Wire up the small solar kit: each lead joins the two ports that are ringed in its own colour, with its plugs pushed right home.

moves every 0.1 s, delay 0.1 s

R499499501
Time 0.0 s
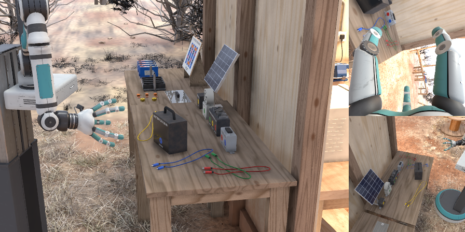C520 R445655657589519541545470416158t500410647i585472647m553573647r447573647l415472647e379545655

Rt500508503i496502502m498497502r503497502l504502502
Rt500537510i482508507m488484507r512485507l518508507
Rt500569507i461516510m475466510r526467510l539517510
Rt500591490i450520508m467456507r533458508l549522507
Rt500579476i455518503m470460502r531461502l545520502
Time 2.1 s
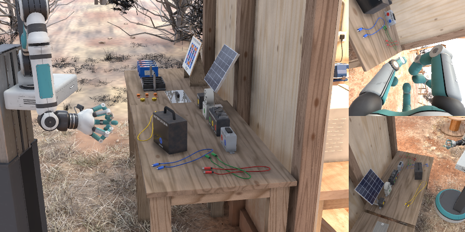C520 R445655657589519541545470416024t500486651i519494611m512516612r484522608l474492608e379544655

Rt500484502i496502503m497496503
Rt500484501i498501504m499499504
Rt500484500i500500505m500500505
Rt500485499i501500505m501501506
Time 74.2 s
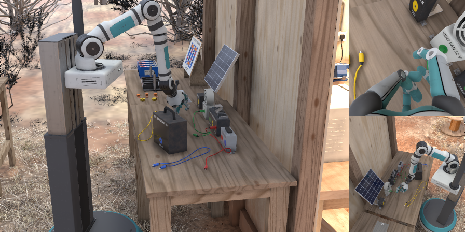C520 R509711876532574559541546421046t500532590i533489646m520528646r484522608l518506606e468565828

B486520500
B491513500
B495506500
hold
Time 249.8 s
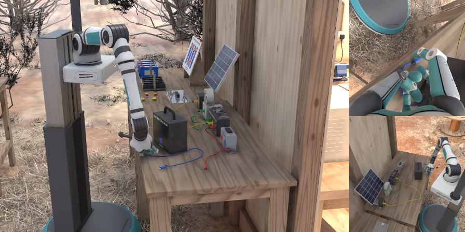C520 R462727747497581559594482530047t500532590i533490647m520528647r484522608l518506606e437586749

hold
hold
Ri492502501m495493501
hold
Ri492502501m495493501
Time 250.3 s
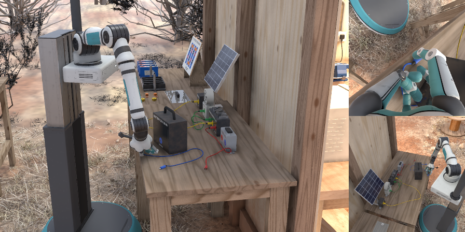C520 R462727747497581559594482530045t500532591i530490647m519526648r484522608l518506606e437586749

Ri492503501m495493501
Ri492503501m495493500
Ri492503500m495493500
Ri491503499m494492499
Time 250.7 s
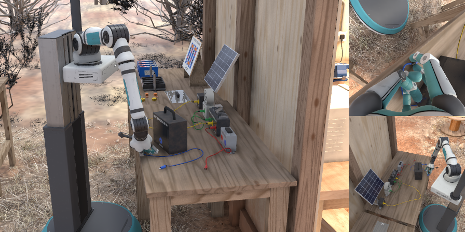C520 R462727747497581559594482530038t500532590i521493649m513518649r484522608l518506606e437586749

Ri489503498m494492498
R499500501i489503497m493491497
Ri488504496m493490496
Ri487505494m493489495
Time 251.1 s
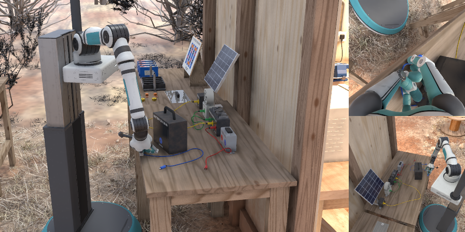C520 R462726747497581559594482530034t500532591i515495649m509513649r484522608l518506606e437586749

R500502500499500500500m494490495
Ri490505495
R499501500
hold
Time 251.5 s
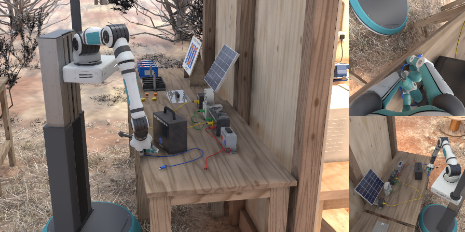C520 R462726747497581559594482530033t500532590i513495649m507512649r484522608l518506606e437586749

R500500500
R500499500
hold
R499499501m499492497
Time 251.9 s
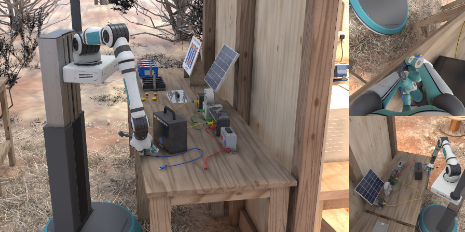C520 R462726747497581559594482530032t500532591i510494648m504511648r484522608l518506606e437585750

R499498501
R499498501i493506496m500493497
R499496501m501494498
R499494501i493506496
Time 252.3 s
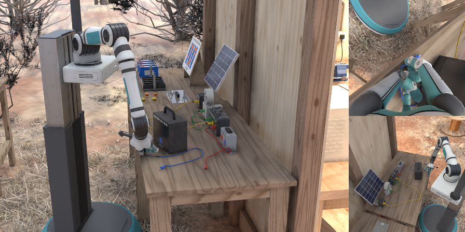C520 R462725747497581559594482530031t500532590i508493647m503511647r484522608l518506606e437584750

R499492501
R499490501
R499492501
hold
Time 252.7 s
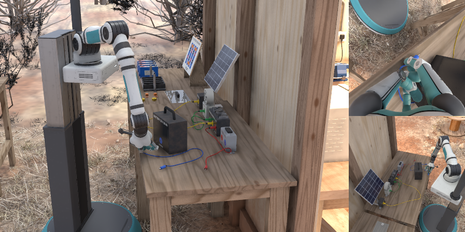C520 R462722747497581558594482530031t500532591i507493647m503511647r484522608l518506606e437582750

hold
hold
R507494505494508496500
R515489508488516493500
R514485507483522493500
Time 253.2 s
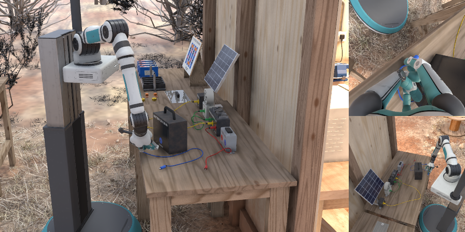C520 R463721748501583556595481526031t500532590i507493647m503511647r484522608l518506606e436578751

R510485503482526494500
R505486500484527496500
R503489499487526498500
R502492501491525499500
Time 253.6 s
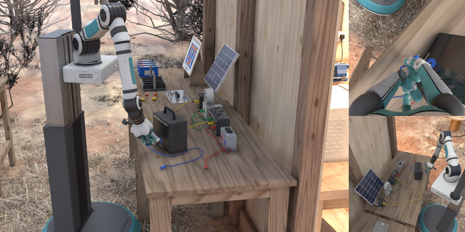C520 R469716749525593529597475497031t500532590i507493647m503511647r484522608l518506606e434562758

R501494504495525500500
R499498507501526498500
R497501509508528494500
R494505509515526490500
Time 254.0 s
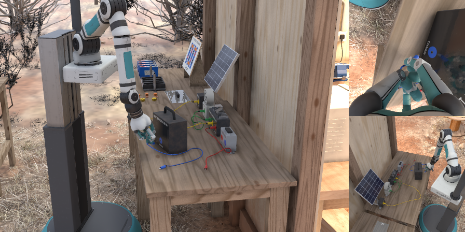C520 R470714750533594511589473463031t500532591i507493647m503511647r484522608l518506606e434556763

R493509509521522486500
R496509509522516484500
R500508510520511486500
R502504508514507491500
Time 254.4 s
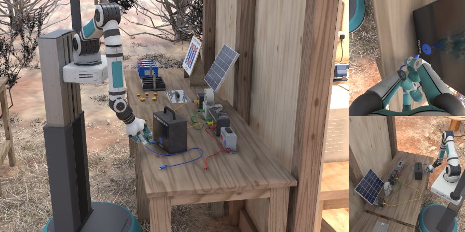C520 R468717754554582521566475429031t500532590i507493647m503511647r484522608l518506606e428565753

hold
R500499502
hold
hold
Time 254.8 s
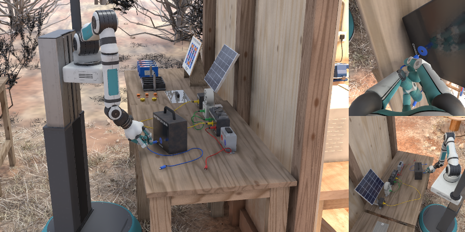C520 R469718756561574528560480422031t500532591i507493647m503511647r484522608l518506606e426570749

hold
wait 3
R501499502500501500500
R503499504500502500500
R504499505500502500500
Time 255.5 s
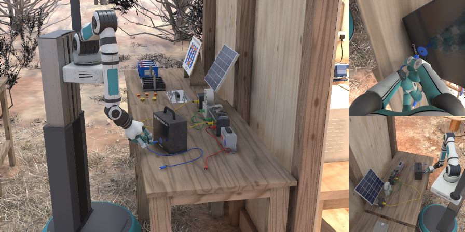C520 R470718756561574527559480422031t500532591i507493647m503511647r484522608l518506606e426570749

R504499504500502500500
R503499503
R503499503
R503499503
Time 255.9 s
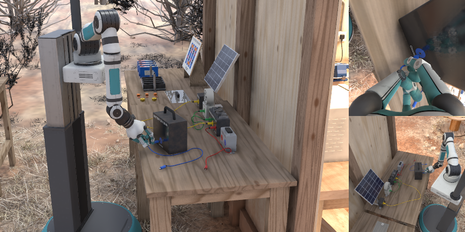C520 R471718758562574526557480420031t500532591i507493647m503511647r484522608l518506606e428570750

R503499503
R504499502501500498500
R504500503502499495500
R504500503503498492500
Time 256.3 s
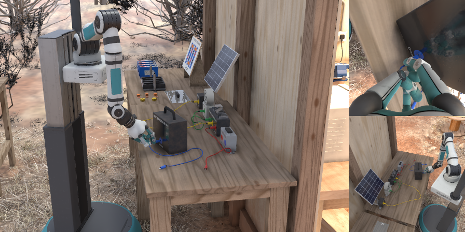C520 R473718759562574526557480420031t500532590i505493646m502511647r484522608l518506606e429570750

R505501503504497489500
R506500503505496489500
R506500503504497491500i501507500
R505500503502498494500i503507501m509496502
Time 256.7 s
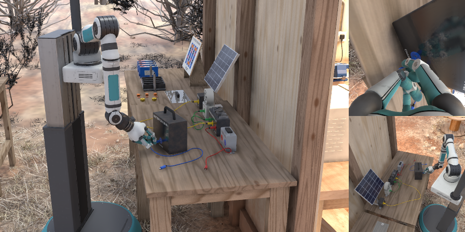C520 R475718759570563533557477421030t500532591i500492644m497510645r484522608l518506606e427577746

Ri505507502m510497502
Ri506507503
Ri507507503m511498503
hold
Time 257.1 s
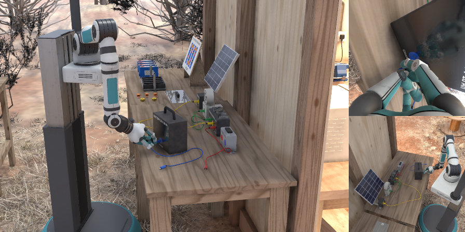C520 R475718759573559535558476422031t500532590i498492643m496510644r484522608l518506606e426579745

hold
R501500502
R499500502
R499500502
hold
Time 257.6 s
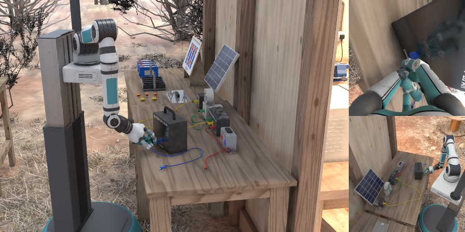C520 R475718759573559535558476422031t500532591i501492644m498511646r484522608l518506606e426579745

hold
hold
Ri508497501m505507501
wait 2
Ri508497501m505507500
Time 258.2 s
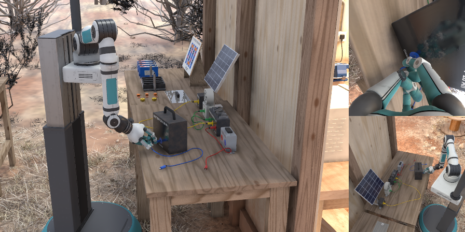C520 R475718759573559535558476422033t500532591i506491644m501514646r484522608l518506606e426579745

Ri509499500m507505500
Ri509502500m509504500
Ri510502500m509503500
Ri511501501m509504499
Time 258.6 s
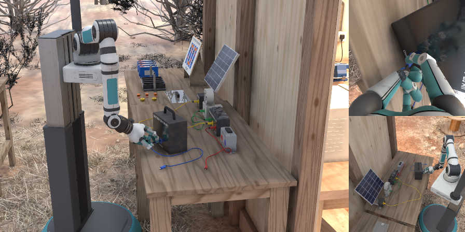C520 R475718760573559535558476422038t500532590i515490645m508520646r484522608l518506606e426580745

Ri511499501m508506500
Ri512498502m507506501
Ri509498501
hold
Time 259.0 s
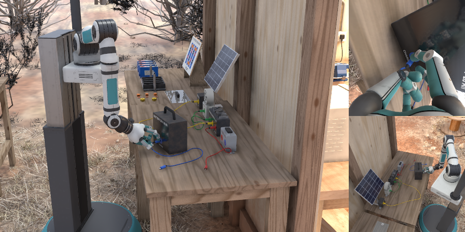C520 R475718760573559535558476422044t500532590i527490646m518526646r484522608l518506606e426580745

R499498500500500502500m501501500
R500488499496499509500
R501477498491499517500
R502475499490498519500
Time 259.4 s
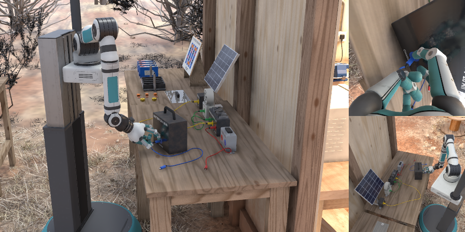C520 R475716759569564534559477423046t500532591i533489646m520528647r484522608l518506606e427575747

R501480500492498516500
R500488499495499509500
hold
hold
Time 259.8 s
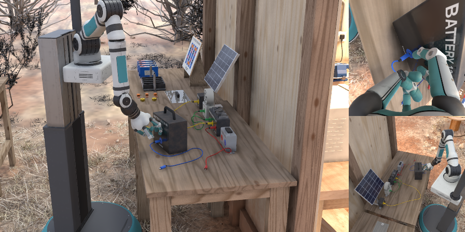C520 R475708758553581527565482427046t500532590i533489646m520528647r484522608l518506606e430558759

hold
hold
hold
hold
R498508500501499499500
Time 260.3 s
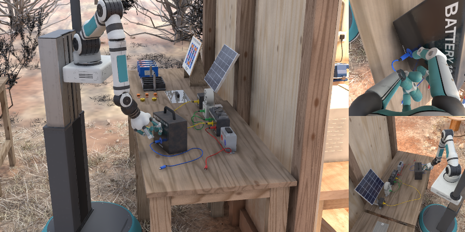C520 R475708758552581527565482427046t500532591i533489646m520528647r484522608l518506606e430558759

R496516500502498497500
R494519499502497496500
R494518499502497496500
R495516500501497496500
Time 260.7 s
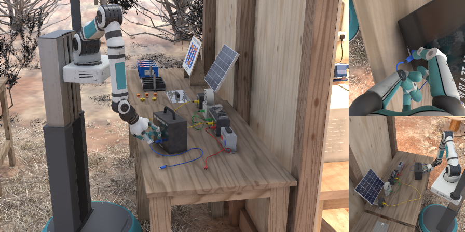C520 R474715758555578531567481428046t500532590i533489646m520528647r484522608l518506606e430565754

R496513500501498497500
R497507500
hold
hold
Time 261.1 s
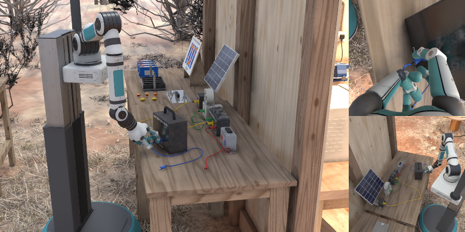C520 R473720757556576533568480430046t500532591i533489646m520528647r484522608l518506606e430572750

Ri492503501m494493501
Rm495493501
Ri492503501m495493501
Ri492503501m495493501
Ri492503500m495493500
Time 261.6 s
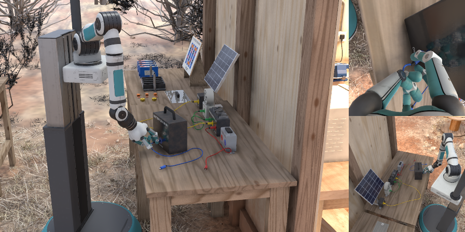C520 R473720757556576533568480430042t500532590i526491648m516522648r484522608l518506606e430572750

Ri492503500m495493500
Ri492503500m495493500
Ri492503500m495493500
Ri492503499m496493499
